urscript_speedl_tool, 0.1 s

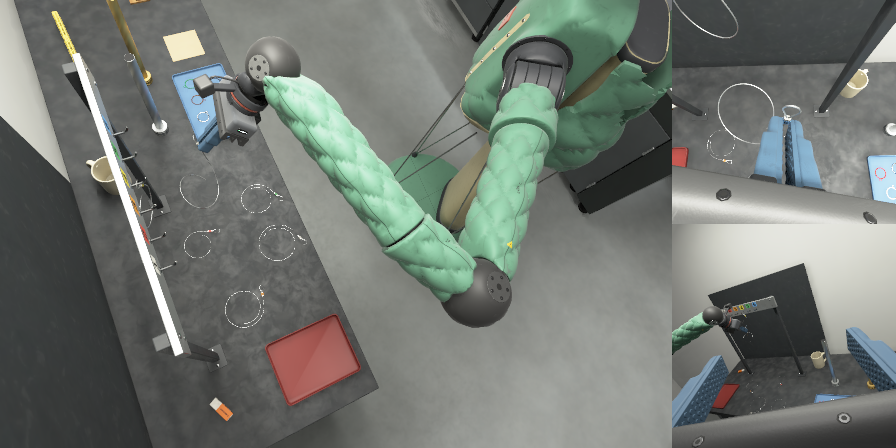R 120 470 1151, -66 7 -75, -74 12 66, 110. L -140 706 405, -58 77 -27, -23 16 96, 5. Camera 1198, 14 93 34, 99 -15 0

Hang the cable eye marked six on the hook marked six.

speedl(in_tool([0.001, -0.005, 0.002, 0.00, 0.00, 0.00]), a=5) # right
rq_move(0) # right
speedl(in_tool([0.232, 0.056, -0.055, 0.03, -0.04, -0.41]), a=5) # left
rq_move(255) # left
